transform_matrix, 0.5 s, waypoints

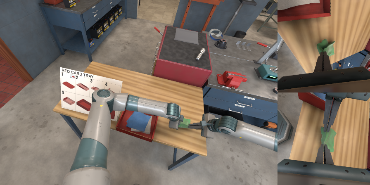R 627 -112 877, 28 33 -90, 95 5 31, 4. L 625 -28 877, 31 -38 -87, 95 5 31, 2. Base. Camera 167 178 1650, 62 12 -78, 29 -95 8
right matrix: -0.149 0.948 0.282 0.627 0.942 0.049 0.332 -0.112 0.301 0.315 -0.900 0.877; gripper: 0.004
left matrix: 0.080 0.948 0.308 0.625 0.923 0.046 -0.381 -0.028 -0.376 0.315 -0.872 0.877; gripper: 0.002
base: 0.000 0.000 0.000

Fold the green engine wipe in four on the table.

right matrix: -0.208 0.874 0.440 0.568 0.938 0.050 0.344 -0.116 0.278 0.484 -0.830 0.828; gripper: 0.005
left matrix: 0.146 0.874 0.463 0.566 0.926 0.044 -0.375 -0.033 -0.348 0.484 -0.803 0.827; gripper: 0.006
